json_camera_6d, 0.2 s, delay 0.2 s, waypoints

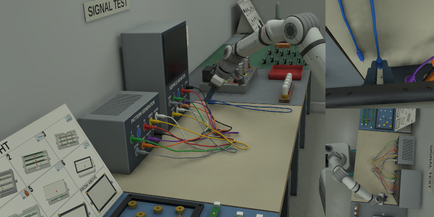R 196 -45 1877, -40 78 48, -38 33 -86, 11. Camera 631, -7 -94 -33
{"arm": {"position": [0.196, -0.045, 1.877], "rotation": [0.833, 0.530, -0.159, -0.377, 0.334, -0.864], "gripper": 0.011}}

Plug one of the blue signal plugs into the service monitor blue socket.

{"arm": {"position": [0.179, -0.112, 1.833], "rotation": [0.841, 0.519, -0.156, -0.368, 0.335, -0.867], "gripper": 0.000}}
